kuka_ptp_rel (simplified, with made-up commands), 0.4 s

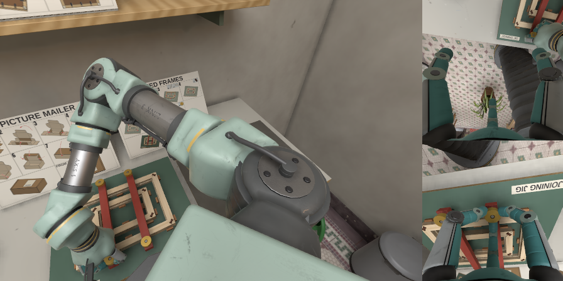R joints 95 21 -131 118 -124 63 -110, 381 -106 70, 0 0 -100, 97 25 0, 22, tips 0 -19 146, 16 10 146, -16 11 145. L joints 109 27 -94 108 -108 109 -45, 444 86 345, 0 0 -100, 0 -100 0, 142, tips 0 82 147, 71 -41 147, -71 -41 147. Torso joints 507. Base. Head -65 44. Camera 62 -74 685, 29 -65 -70, -91 -42 0

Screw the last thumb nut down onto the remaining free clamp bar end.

R: PTP_REL {A1 -6.91, A2 4.23, A3 9.68, A4 -0.02, A5 -5.35, A6 11.05, A7 43.71}
R: GRIP(16.9)
R: SET_thumb({thumb_x 0.0, thumb_y -0.4, thumb_z 0.2})
R: SET_index({index_x 1.0, index_y -0.5, index_z 0.9})
R: SET_middle({middle_x -1.6, middle_y -1.2, middle_z 1.8})
